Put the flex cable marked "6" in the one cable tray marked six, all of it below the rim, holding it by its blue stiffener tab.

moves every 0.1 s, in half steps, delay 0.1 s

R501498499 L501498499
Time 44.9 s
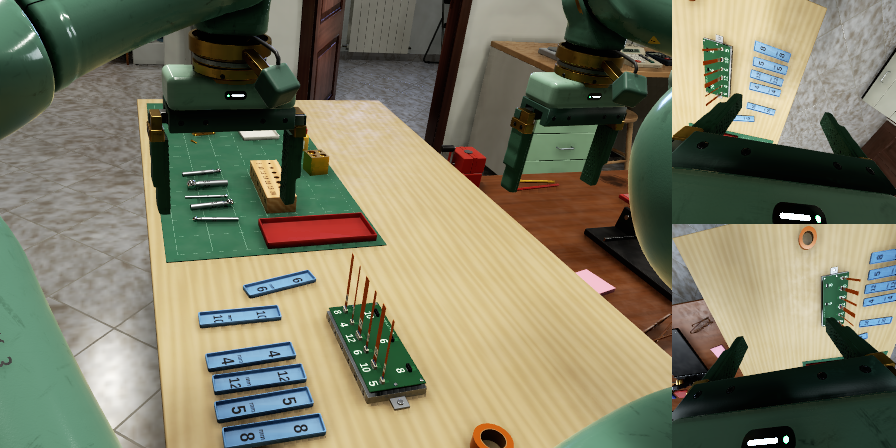C529 R572567411500600500407500464110e633533377 L481567378501600499407500463110e449530316

R500504500 L500504500
R499516501e500506500 L500516500e500506500
R499530501e500514500 L499530501e497516500
R499542501e503528503 L499542501e494528503
R499550501e504536507 L499550501499500499500e490534504
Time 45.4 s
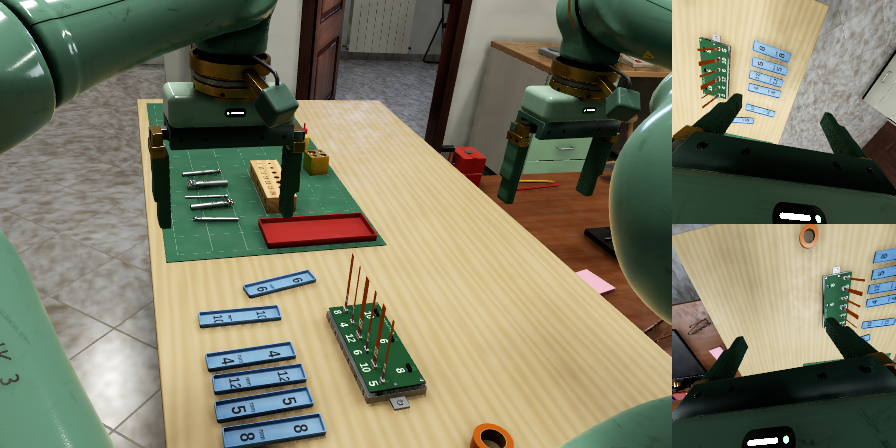C529 R571573411500600500407500464110e634536377 L481574379501600499407500464110e448533316

R500554500499500499500e506540508 L500554500e489538506
R501546499e504538510 L501546499e489536506
R501538499e504532507 L499538499e490532504
R500534497e504524501 L500534500e492532506
R500538500e504520498 L501538499e489540509
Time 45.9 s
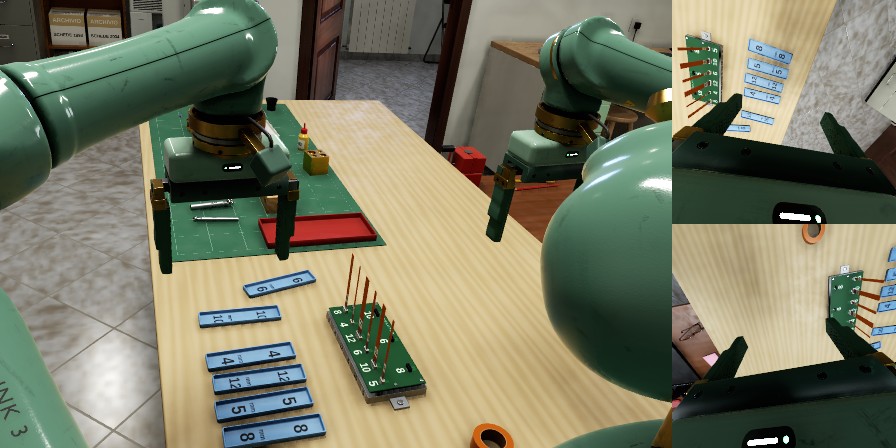C529 R572585411501600500407500464110e635545379 L480586379501600499407500463110e445541317

R500544506499500501500e500524503 L501538499e485548510
R497552511497500500500e496538513 L500538497e481556515
R496556513496500499500e492544520 L499536499e481558517
R493554513494500497500e491544521 L497538503e483554517
R495550511494500497500e489542520 L497540506499500499500e488548516
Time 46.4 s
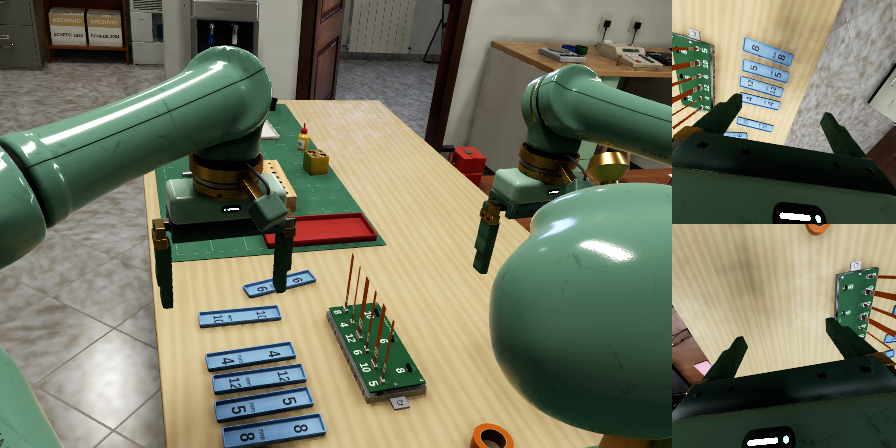C529 R571600415501600497407500464110e634556383 L480597379501600499407500463110e440558321

R495552511494500497500e491546521 L496548510496500499500e491548519
R495546511496500499500e493544519 L495544511496500499500e493544519
R499528507e496530513 L497528506e496530513
hold
R501496496
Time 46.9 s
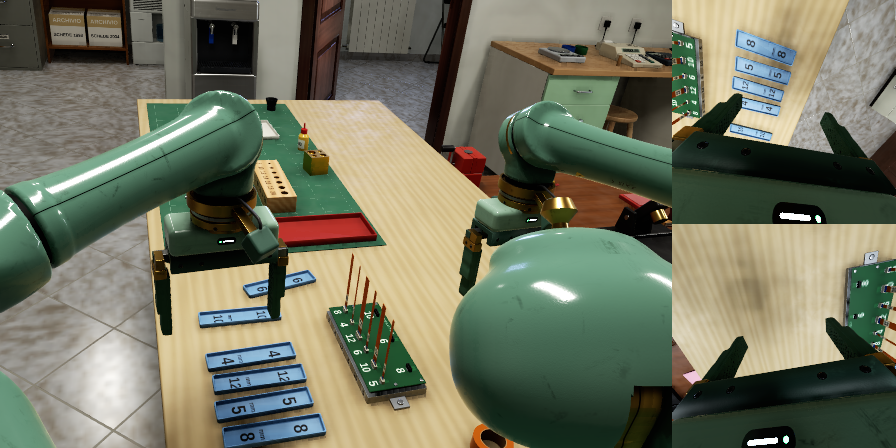C529 R570610417502600493407500464110e632565387 L479606382502600497407500463110e438567325

hold
hold
hold
L506500503500508497500
L511500505501516496491
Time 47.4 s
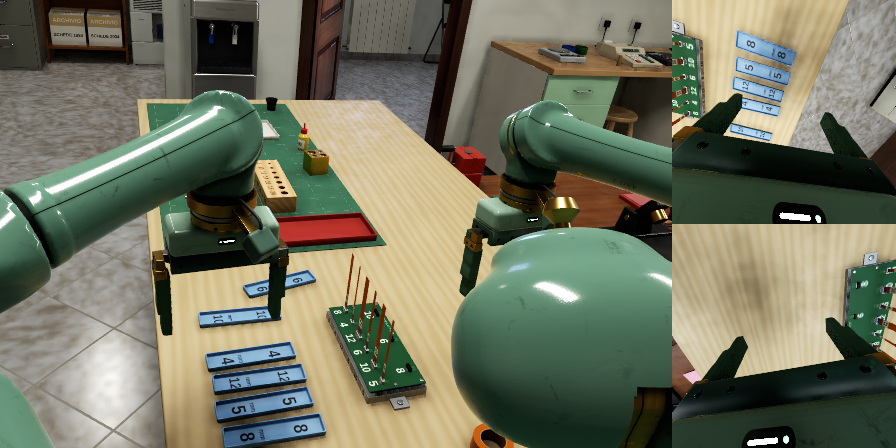C529 R570610417502600494407500464110e632565387 L480606382503600497406501466110e438567325

L520506511504532493500
L532508516507548490480
L542512523511556488500
L550514528512562487477
L555518533514564488500
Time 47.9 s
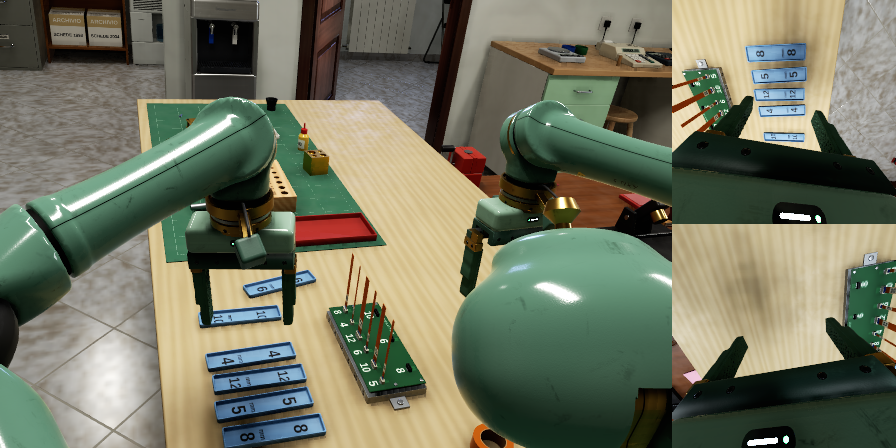C529 R570610417502600494407500464110e632565387 L488609386510599500401510504067e439573330

L556520534517564488477
L556522534517564488500e522564543
L555524533520562488484
L555528533522562491500
L553532531524562492496
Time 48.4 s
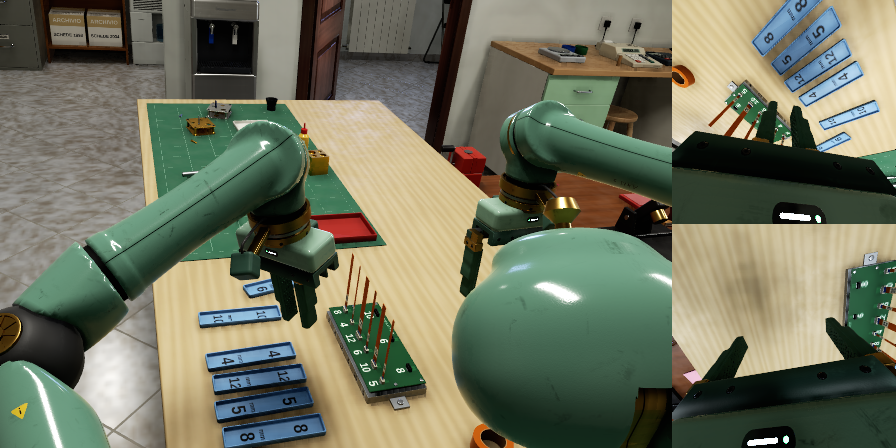C529 R570610417502600494407500464110e632565387 L504616397524597506427514567020e447592344

L552536530524560492500
L547538529524556492500
L540536522520546494500
L530532515515532495500e524556512
L520522508510518498500
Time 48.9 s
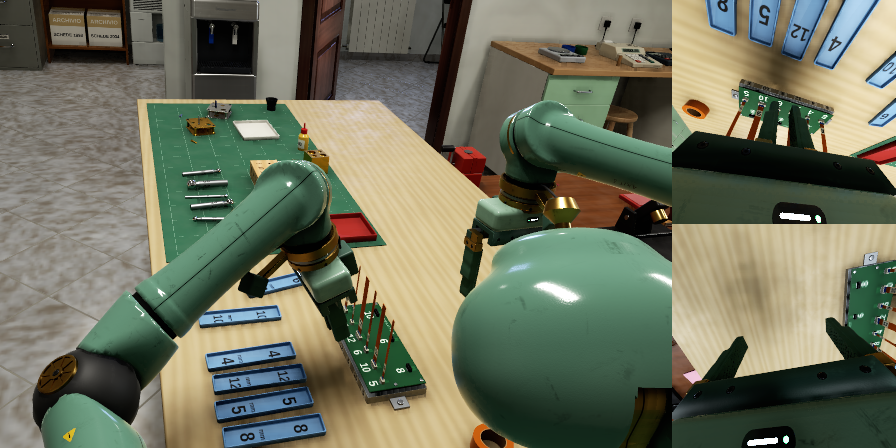C529 R570610417502600494407500464110e632565387 L515625403534594510464503593016e454606349

L511514503506506500500
L506506500
hold
hold
L513508501500502500500
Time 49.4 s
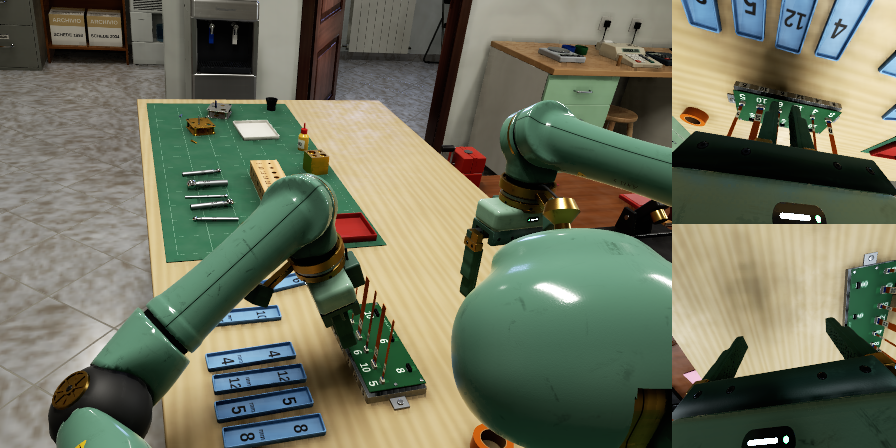C529 R570610417502600494407500464110e632565387 L517628404535593512469500595016e456611350

L526518502
L530524503
L526522502500500500497
L516516501
L510508501
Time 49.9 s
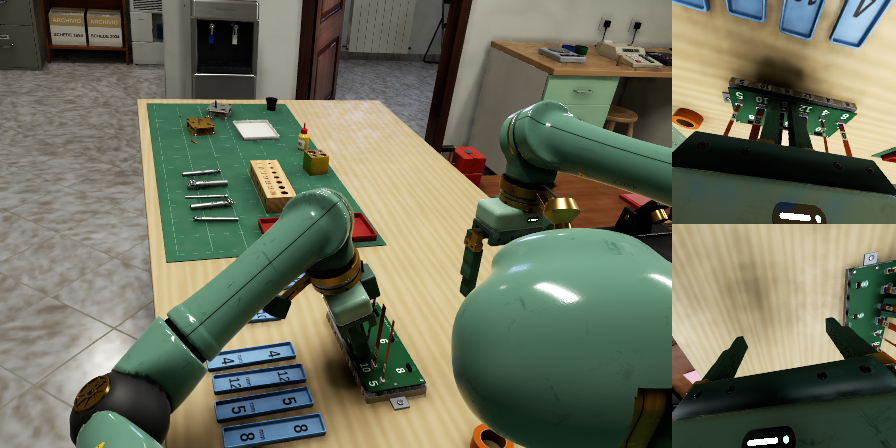C529 R570610417502600494407500464110e632565387 L523633405535593511470500595013e460615352

L506506500
hold
R500500500
hold
hold
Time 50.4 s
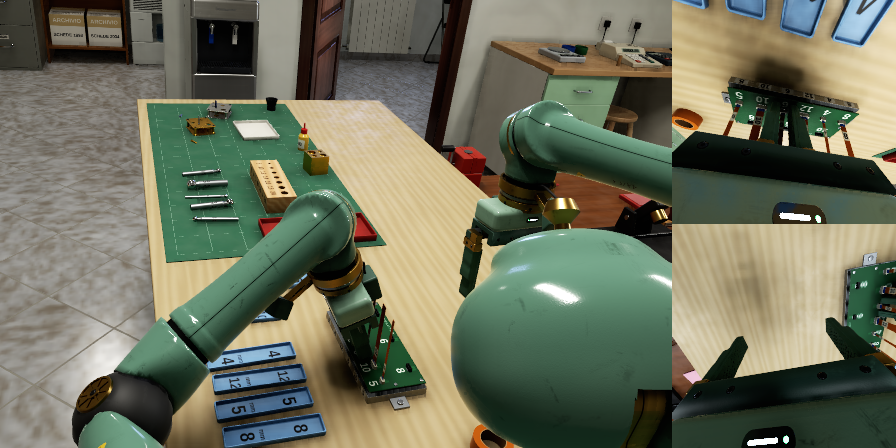C529 R569610417502600494407500464110e632565387 L524633405535593511470500595013e461614352

hold
L506506500501500499497
hold
L503508500500500500497
hold
hold
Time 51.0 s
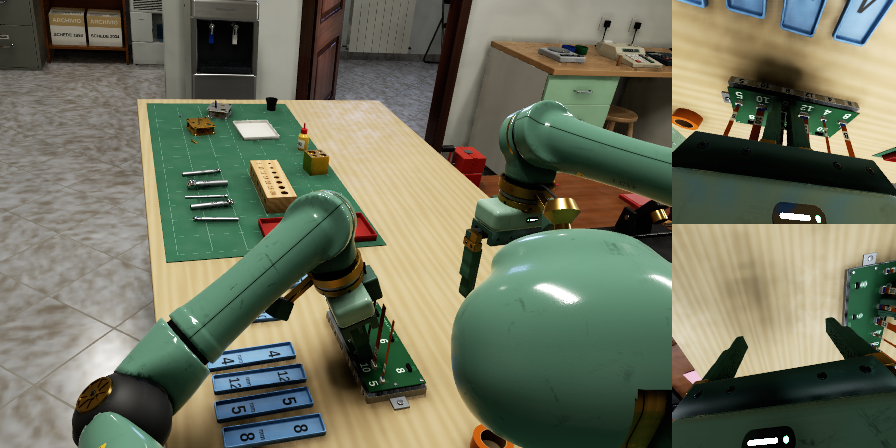C529 R570610417502600494407500464110e632565387 L524633405535593512470499595010e461615352

R503500500
hold
hold
R500498500
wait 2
L504508498500500500503
R500500500
L504506498
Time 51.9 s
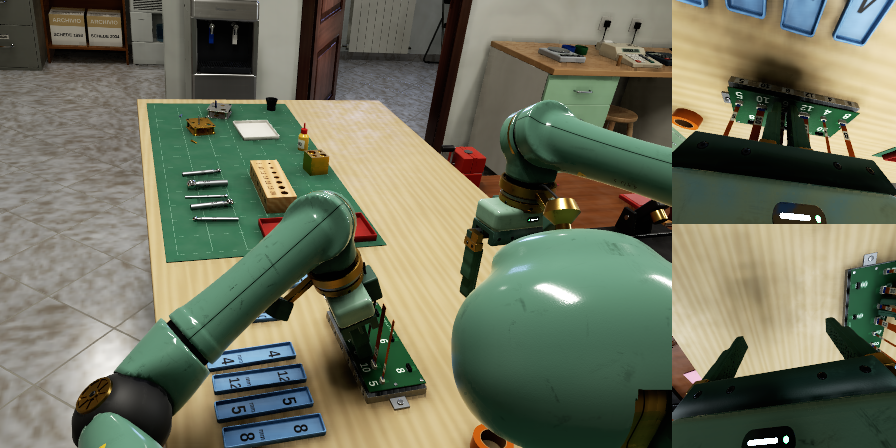C529 R570610417502600494407500464110e632565387 L524633405535593512470499595012e460615352

L503502497
L500502497
hold
L500504497
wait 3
L498500496
L498496496
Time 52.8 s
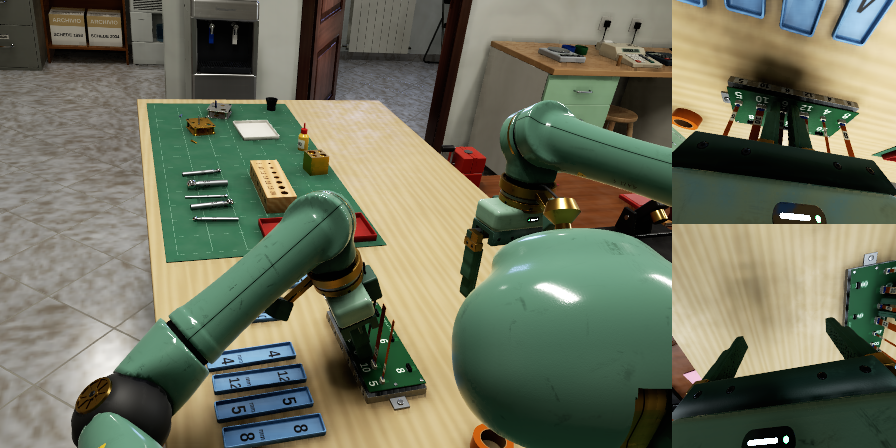C529 R570610417502600494407500464110e632565387 L524633405535593512470499595013e460615352

L497498497
hold
L499502499
hold
hold
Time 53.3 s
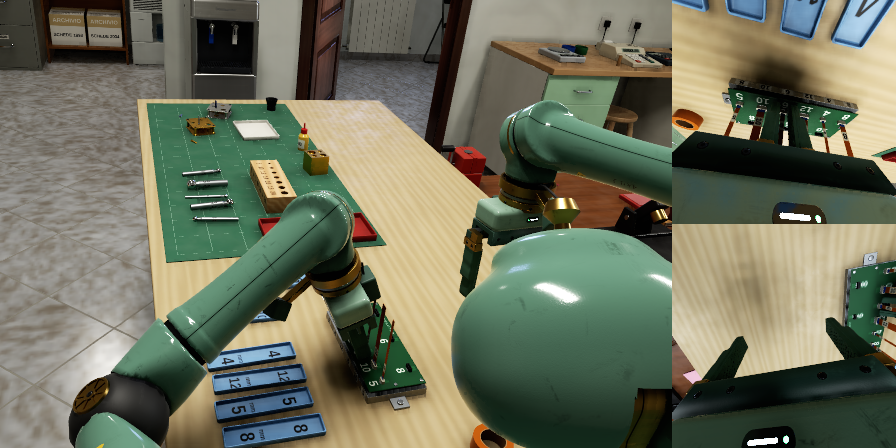C529 R570610417502600494407500464110e632565387 L523633405535593512470499595013e460615352

L501502499
hold
hold
L501502499500500500497
hold
hold
L500502500500500500497
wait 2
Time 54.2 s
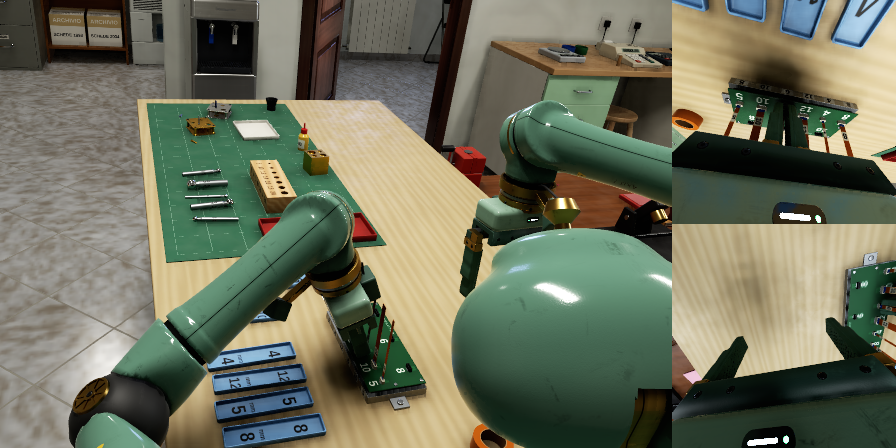C529 R570610417502600494407500464110e632565387 L523633405536593512470499595006e460615352

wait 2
L501494499500500500509
L500486497
L497476497
L493468496500498500500
L483464498496490499500
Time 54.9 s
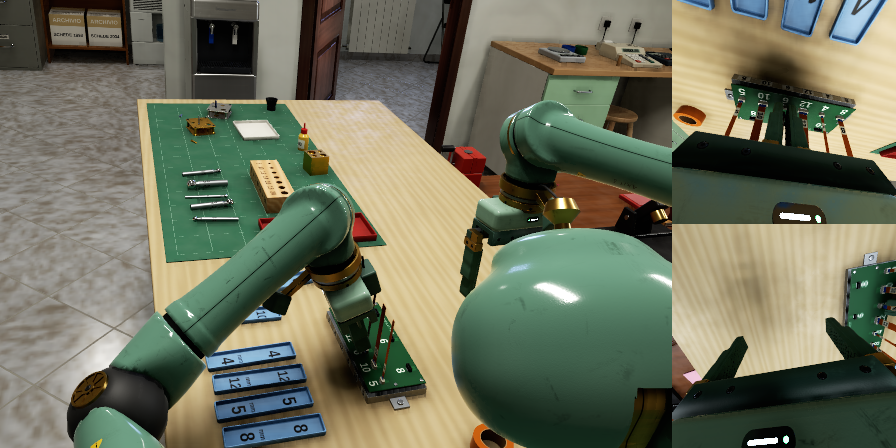C529 R570610417502600494407500464110e632565387 L523629405536593512469499595006e459613352

L473466499493480496500e486476495
L468470505490468493500e481484491
L465476511487454490500
L465482519483442486500
L468486525480434481500
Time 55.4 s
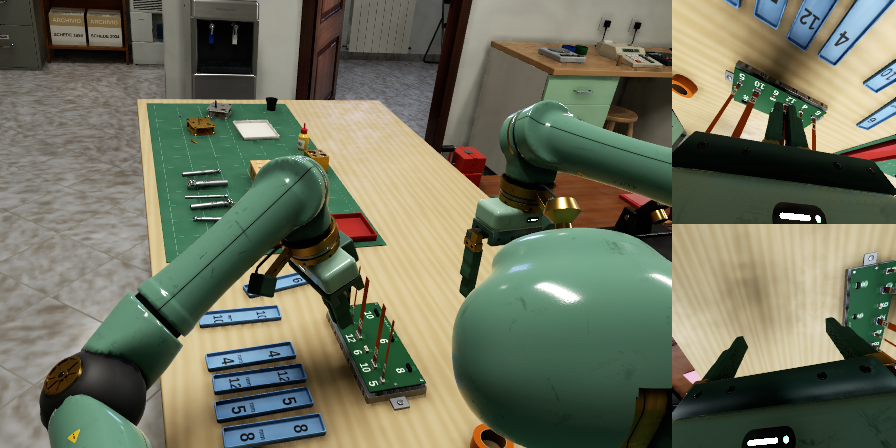C529 R570610417502600493407500464110e632565387 L514621407538591515438513577006e454605349

L474488530480430478500
L478490535478428477500
L481494537478430474500
L484496540479430469500
L486496544478432468500
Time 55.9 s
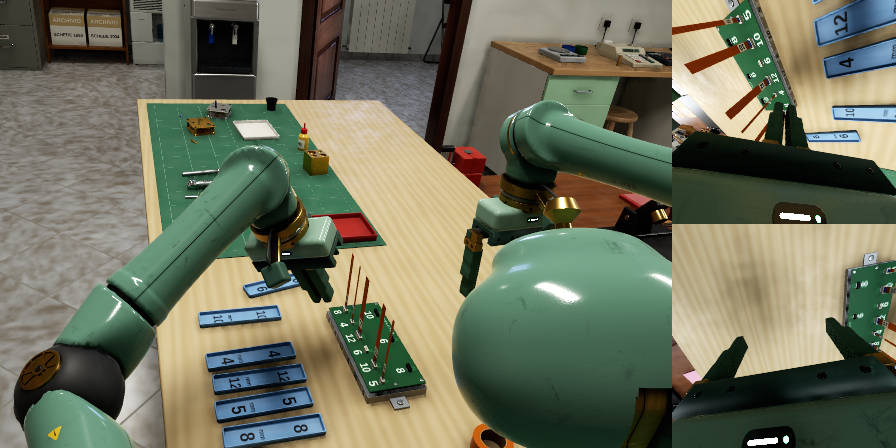C529 R570610417502600494407500464110e632565387 L508619417546585524411543517006e450603347

L488496544478432465500
L493498545478434462500
L493498548475434460500
L494498550473436458500
L494500550473440458500
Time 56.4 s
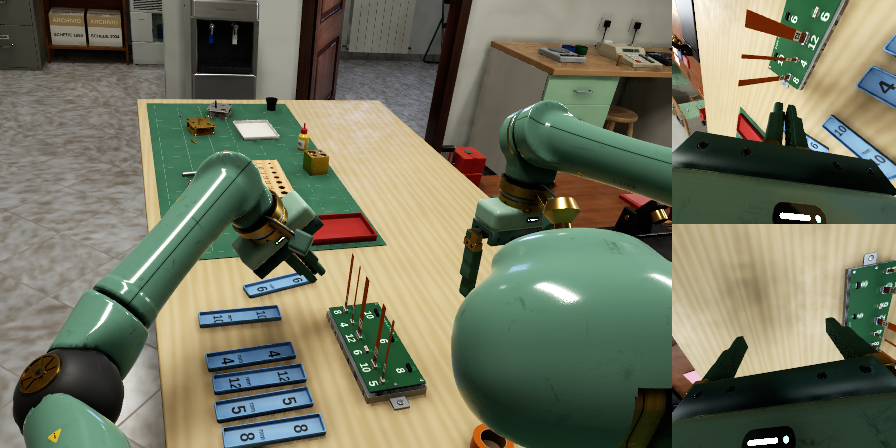C529 R570610417502600494407500464110e632565387 L505619431556575536442566453006e451604348

L494500550472442454500
L496502551471442453500
L496506551468444453500
L496508551466448451500
L497510547468452453500
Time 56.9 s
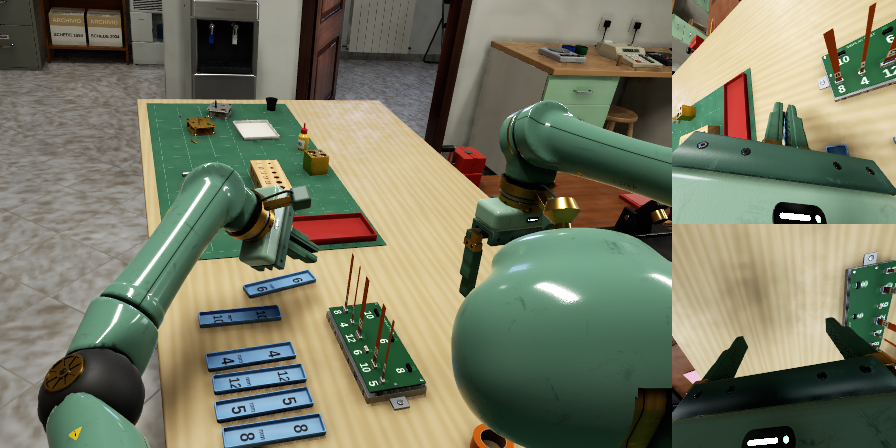C529 R570610417502600494407500464110e632565387 L504620445564561547506557418006e456606351

L498512540468456456500
L498514528472464463500
L499514518478472468500
L500512508485480478500
L500508503491488486500
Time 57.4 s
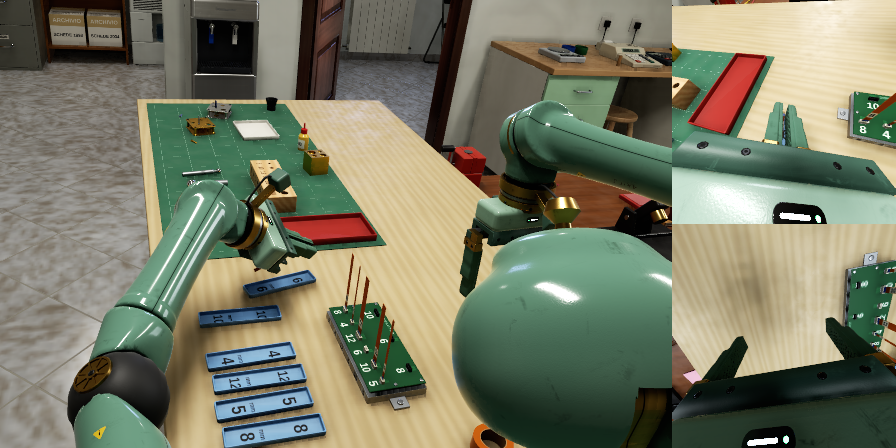C529 R570610417502600494407500464110e632565387 L503624453567552554547527416006e460609352

hold
hold
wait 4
L500496497
hold
L501498499
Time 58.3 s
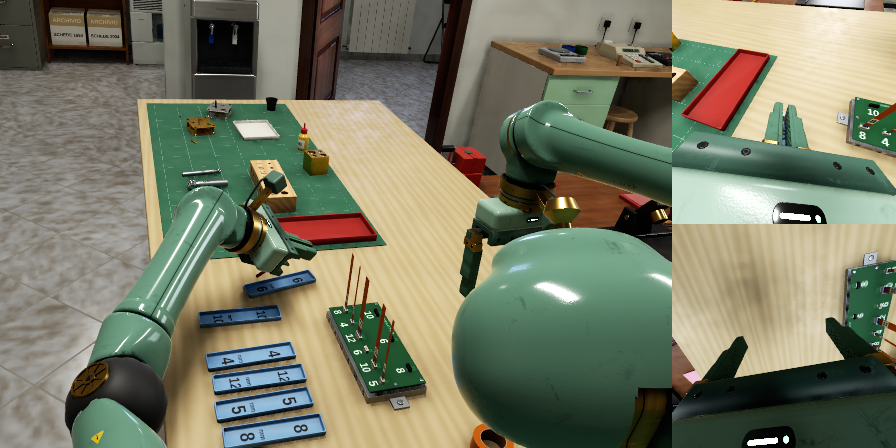C529 R570610417502600493407500464110e632565387 L503625453567551554550524417006e459610352

hold
L501500499
L500508497
L500516497
L500524500499500499500
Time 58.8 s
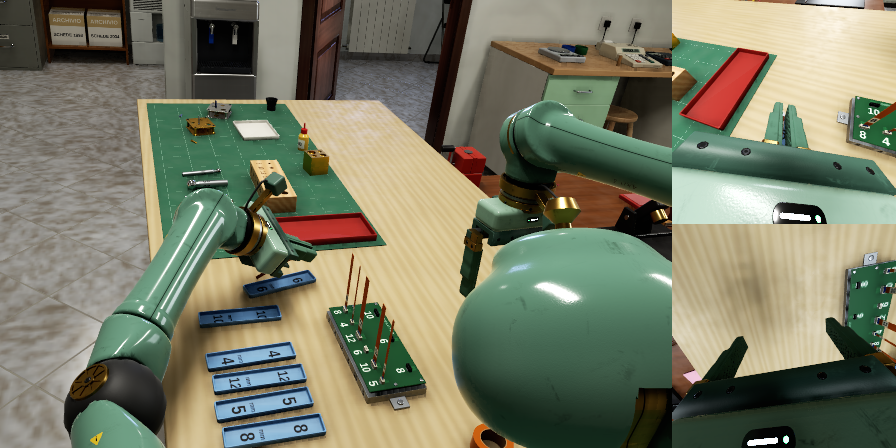C529 R570610417502600494407500464110e632565387 L503626452567551554550524417006e459611352

L500526500
L501524499
L500520497
L500514497
L500508500
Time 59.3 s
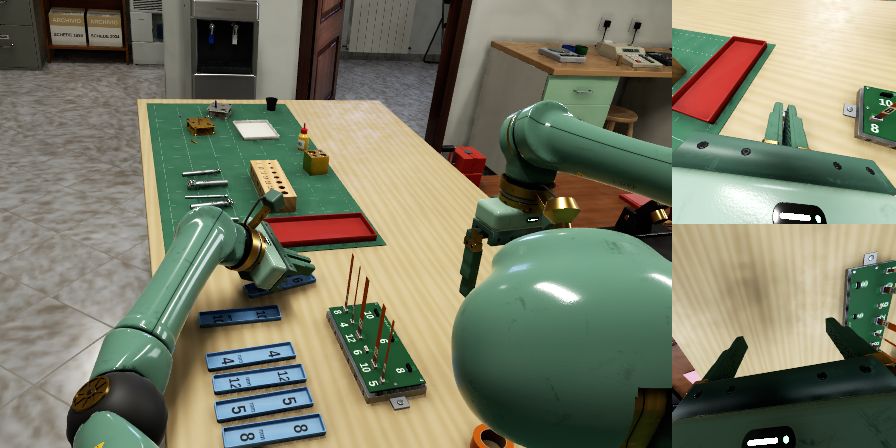C529 R570610417502600494407500464110e632565387 L503633452567551554550523416006e459615351

L500504500
hold
hold
hold
L501498499500500500510
L501498499500500500505
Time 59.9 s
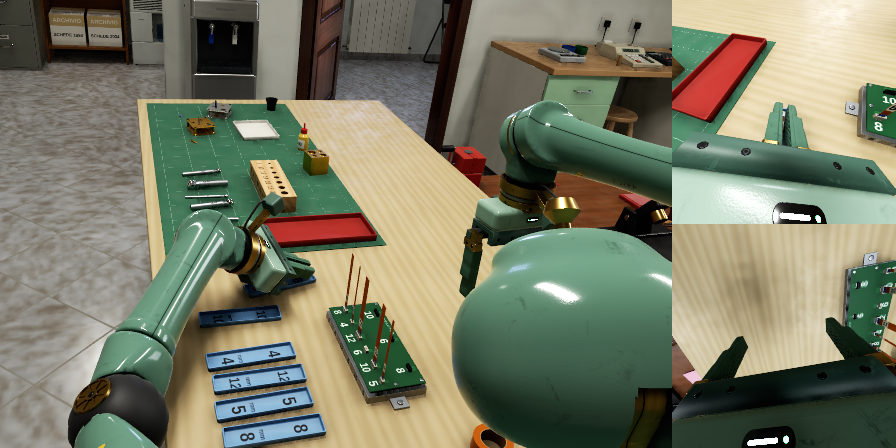C529 R570610417502600494407500464110e632565387 L503634453567551554550523416006e460615351

hold
hold
L500494497
L500484497
L496468496500500500529
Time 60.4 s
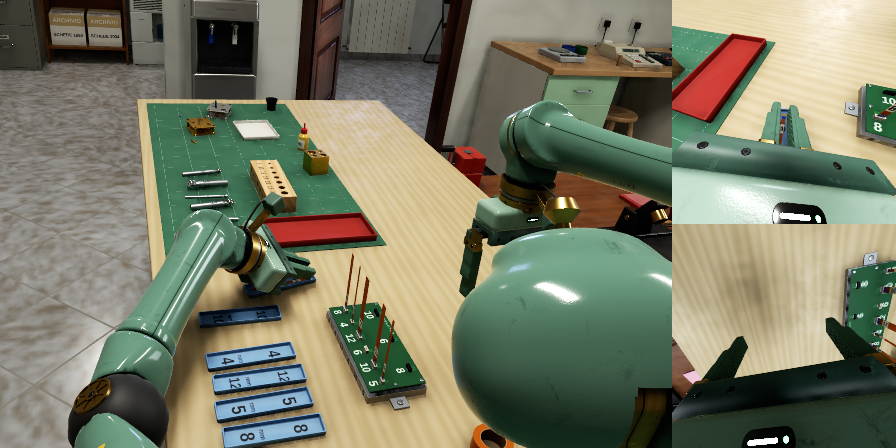C529 R570610417502600493407500464110e632565387 L503633452567551554550523416011e460615351

L491448492
L486434486501500501540
L480426481500500500540
L478430479500500500540
L481444482500500500530
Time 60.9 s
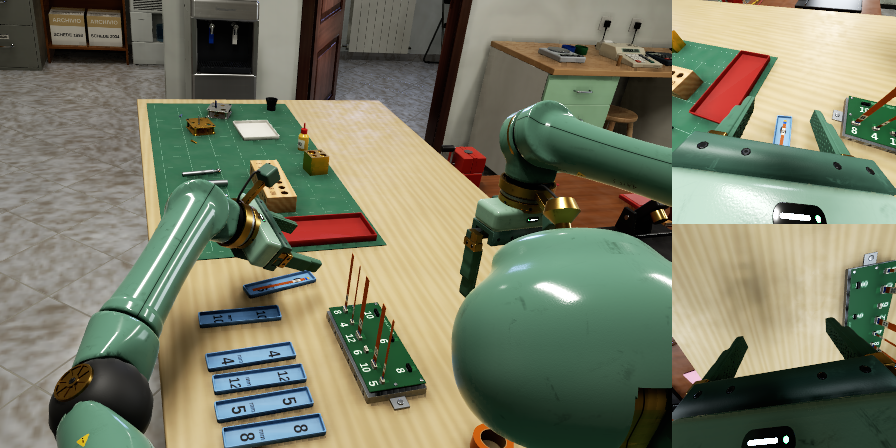C529 R570610417502600493407500464110e632565387 L500619450567551554550523417080e456609350

L487466488
L496484493
hold
hold
hold
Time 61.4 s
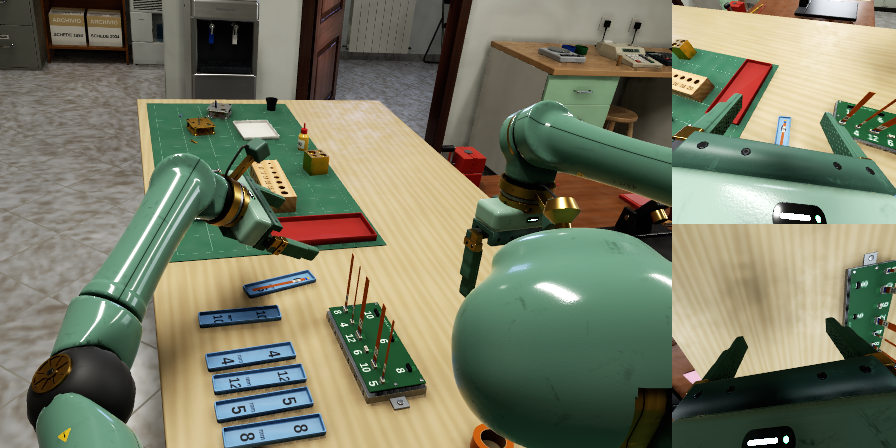C529 R570610417502600493407500464110e632565387 L497611447567551554550523417110e453605349

hold
hold
hold
hold
hold
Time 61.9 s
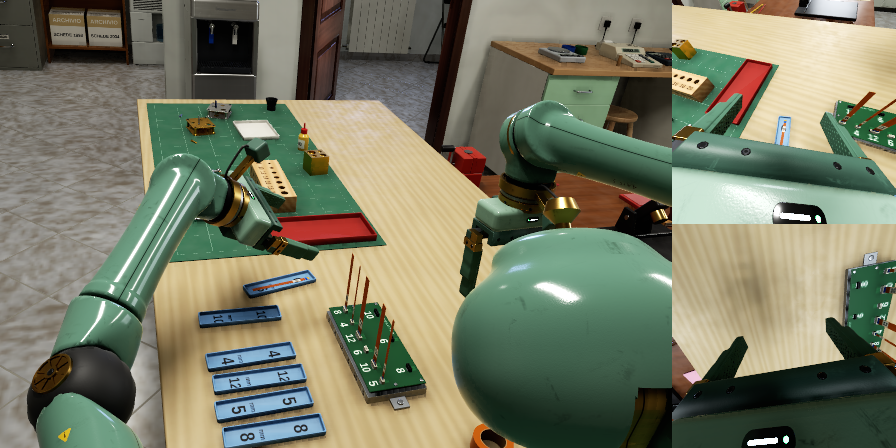C529 R570610417502600493407500464110e632565387 L497611447567551554550523417110e453605349

hold
hold
hold
hold
hold
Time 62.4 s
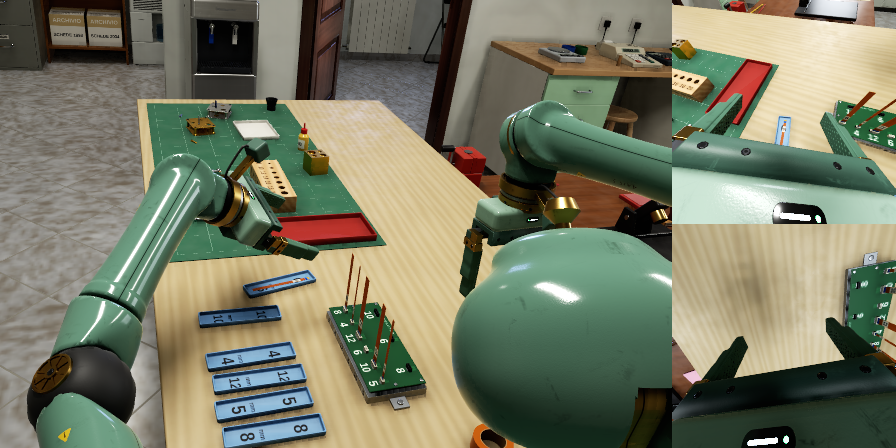C529 R570610417502600494407500464110e632565387 L497611447567551554550523417110e453605349

done
